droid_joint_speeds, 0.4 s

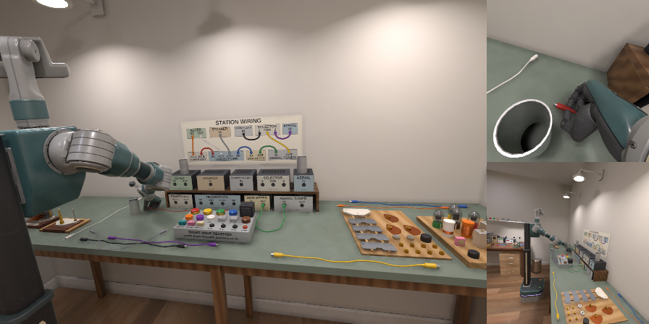R joints 61 2 -91 48 36 -31 84, 676 156 0, 3 44 -90, 100 -5 1, 0, tips 18 36 106, 19 56 108, 7 44 66, -10 40 59, -21 40 53. Torso joints 772. Base. Camera -454 -697 529, 95 21 -21, 21 -98 -6

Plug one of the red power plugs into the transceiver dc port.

[0.20, 0.21, 0.14, 0.65, -0.07, -0.63, 0.31, 1.00, -0.007, -0.035, 0.026, -0.008, 0.028, 0.026, 0.000, 0.003, -0.009, 0.000, 0.003, -0.008, -0.001, 0.003, -0.006, 0.000, 0.000, 0.000, 0.000]
